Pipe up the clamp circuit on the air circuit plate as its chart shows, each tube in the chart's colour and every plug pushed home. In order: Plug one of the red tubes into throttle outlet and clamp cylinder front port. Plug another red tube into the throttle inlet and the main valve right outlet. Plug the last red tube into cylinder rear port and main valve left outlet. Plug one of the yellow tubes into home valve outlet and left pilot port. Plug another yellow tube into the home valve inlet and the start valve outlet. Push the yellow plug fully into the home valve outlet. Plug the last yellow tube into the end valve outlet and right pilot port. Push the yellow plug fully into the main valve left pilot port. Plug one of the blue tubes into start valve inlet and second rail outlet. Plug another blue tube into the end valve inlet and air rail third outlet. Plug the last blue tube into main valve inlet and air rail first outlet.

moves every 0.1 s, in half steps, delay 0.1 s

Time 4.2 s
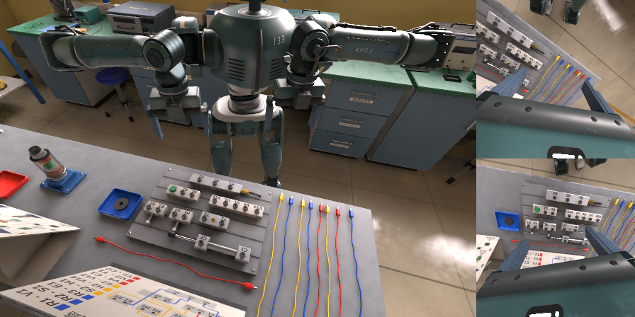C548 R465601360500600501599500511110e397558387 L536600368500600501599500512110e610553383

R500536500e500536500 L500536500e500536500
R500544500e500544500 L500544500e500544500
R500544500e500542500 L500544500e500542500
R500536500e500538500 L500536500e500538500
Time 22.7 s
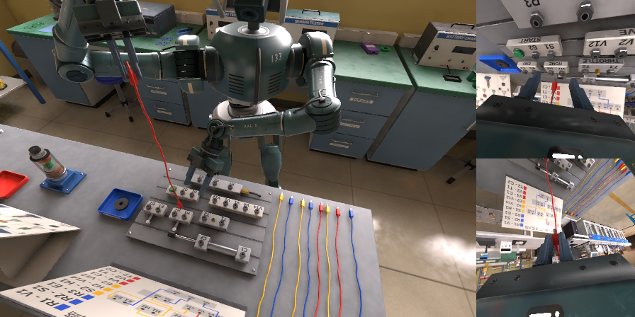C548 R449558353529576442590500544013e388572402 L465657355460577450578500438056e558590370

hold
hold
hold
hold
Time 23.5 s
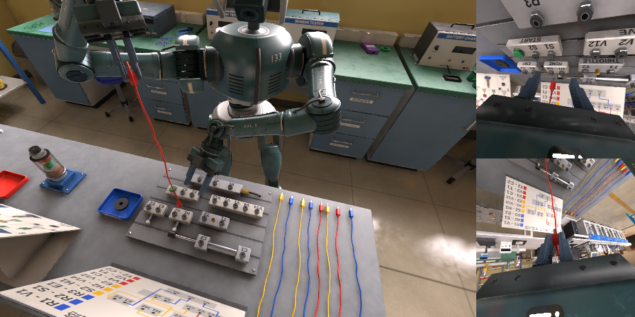C548 R449558353529576442590500544013e388572402 L465657355460577450578500438056e558590370

hold
hold
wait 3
L494502491500500500478
L485504481498500500500
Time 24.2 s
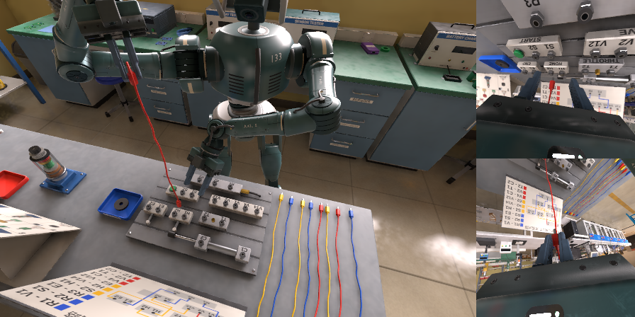C548 R449558353529576442590500544013e388572402 L465657355460577450578500438056e558590370

L474508467
L466510455499500502483
L466508455
L469504458499500502500e471504507
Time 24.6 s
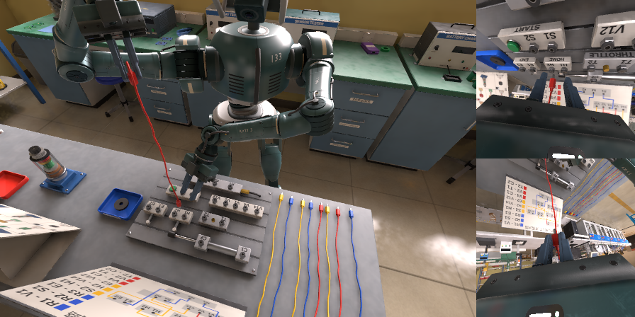C548 R449558353529576442590500544013e388572402 L459658348459576449578500438030e554592371

L476500471
L488498482
L494500493
hold
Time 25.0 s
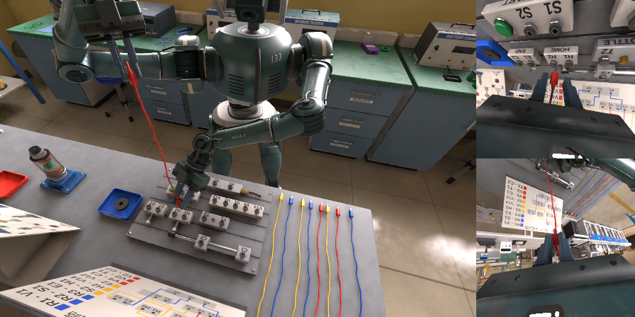C548 R449558353529576442590500544013e388572402 L454659341459575449578501438030e549593372

hold
L500500500500500500470
hold
hold
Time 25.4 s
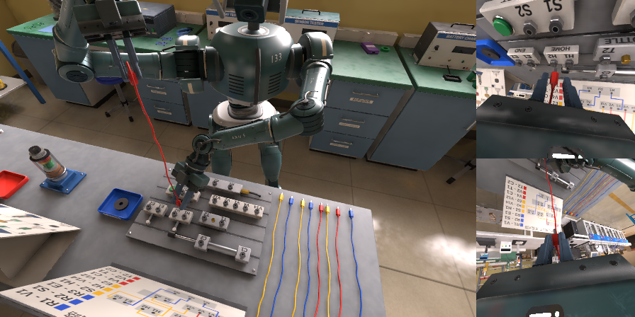C548 R449558353529576442590500544013e388572402 L454659341458575448578501438025e549593373

hold
hold
hold
hold
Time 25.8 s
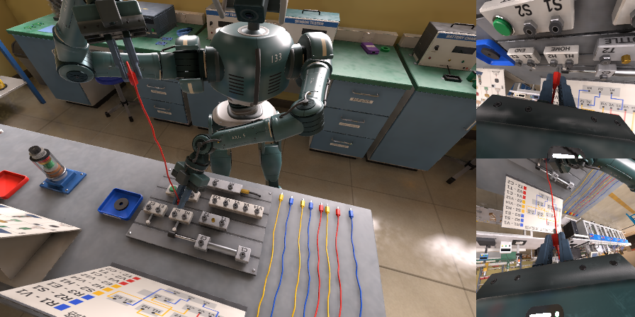C548 R449558353529576442590500544013e388572402 L454659341458575449578501438012e549593373

hold
B499500496
B496503484
B491506468
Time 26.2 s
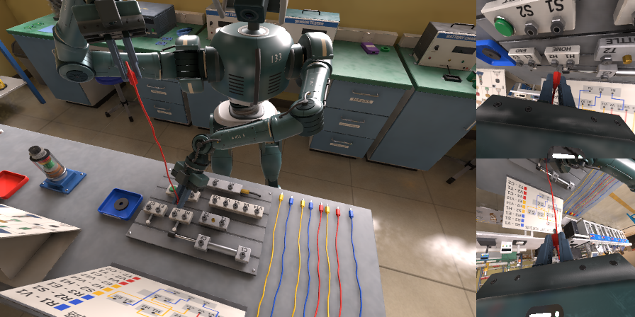C548 R448558354528576442590500544013e388572403 L453659342458575449578501437012e548593373

B487509453
B484512443
B483513437
B483513434
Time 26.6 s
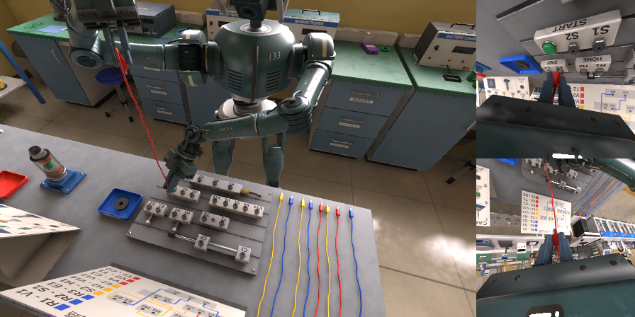C548 R437558371519576438596500529013e385572425 L440659359451575456567501426012e541593374

B484513438
B485511446
B489508458
B493505473
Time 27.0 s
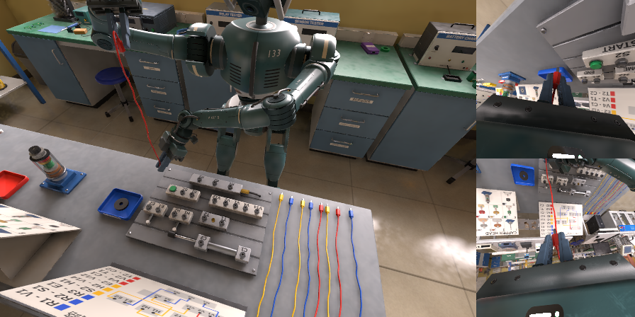C548 R429557394508576436599500512013e387572458 L429659381443575465553500415012e530593378

B497502489
hold
hold
hold
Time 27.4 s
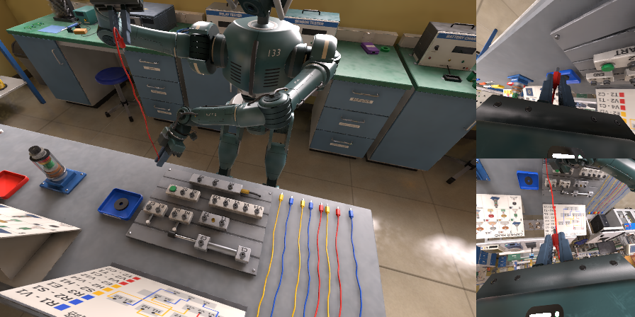C548 R428558397505576436600500508013e389572466 L428659385442575467550501413012e527593379

hold
hold
R503516493500502500500 L514490502500496500500
R504534485500504500500 L531476502500490500500
R509558474498508501500 L554458503502484499500
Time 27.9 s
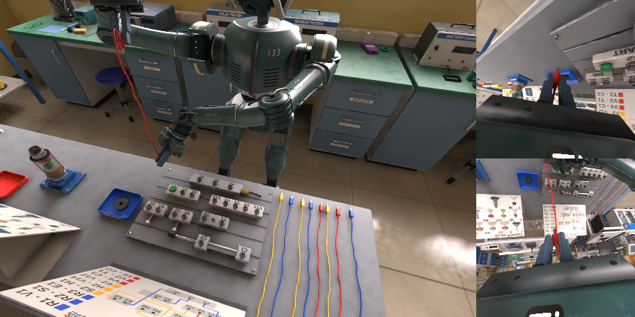C548 R428559397505576436600500508013e389573466 L429658385443575467551501414012e528593378

R512580465497510500500 L572448505502478499500
R513592459497510500500 L577446495502474499500e537460476
R513596459497512500500 L574454477500472497500e543458477
R513598459497512500500 L568472447500472497500e545474478
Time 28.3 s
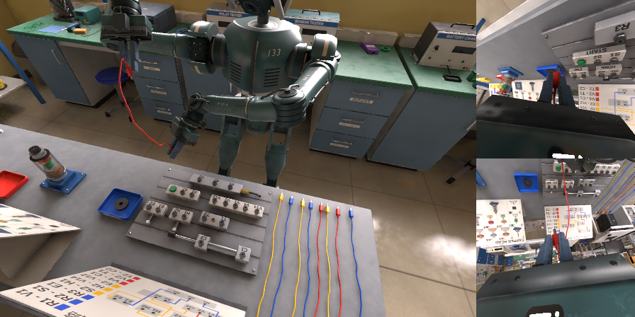C548 R430575390500575434600500501013e388578469 L443647385449575459564502423012e536585373

R513598456497512500500 L560488418502472499500e550490477
R513594456497512500500 L554496403502472499500e553494477
R514596458498512501500 L553502399500472497500e546498482
R514598458498512501500 L550500398502472499500e541500486
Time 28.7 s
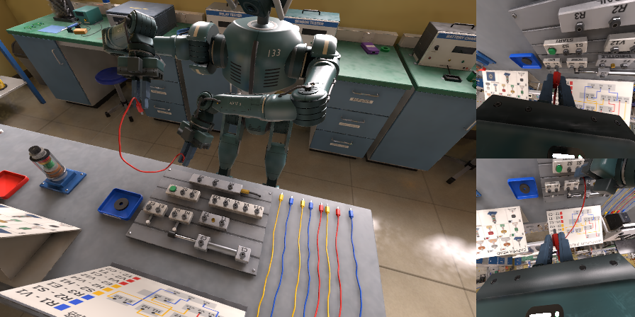C548 R433597380494574433600500491013e387583467 L457644369459576450579501438012e547582368

R514598458497512500500 L552500397502472499500e542496487
R514596458496512501500 L553500399502472499500
R512596458496512501500 L550500401502472499500
R512594458497512500500e510530451 L547506403502474499500
